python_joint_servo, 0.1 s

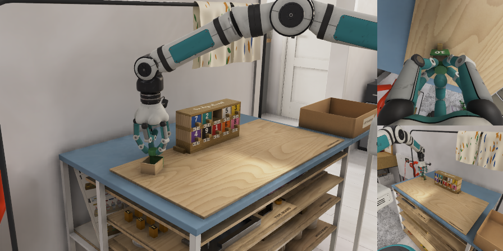R joints -17 68 49 -3 63 -121, 754 195 79, 1 -5 -100, -75 66 -4, 26, tips 0 -20 146, 21 -6 147, 13 17 147, 13 -17 93, -18 -6 148. Torso joints 655. Base. Camera 83 1043 487, 51 -80 -30, -84 -54 1
arm.servo_j([-0.289, 1.183, 0.855, -0.051, 1.108, -2.106])
arm.gripper.move(0.026)
arm.move_thumb(0.000, -0.020, 0.146)
arm.move_index(0.021, -0.006, 0.147)
arm.move_middle(0.013, 0.017, 0.147)
arm.move_ring(0.013, -0.017, 0.093)
arm.move_little(-0.018, -0.006, 0.148)
torso.move(0.655)
base.move(0.000, 0.000, 0.000)

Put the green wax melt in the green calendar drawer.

arm.servo_j([-0.290, 1.207, 0.851, -0.052, 1.085, -2.104])
arm.gripper.move(0.011)
arm.move_thumb(0.000, -0.017, 0.144)
arm.move_index(0.018, -0.005, 0.146)
arm.move_middle(0.005, 0.007, 0.141)
arm.move_ring(0.012, -0.017, 0.093)
arm.move_little(-0.008, -0.001, 0.143)
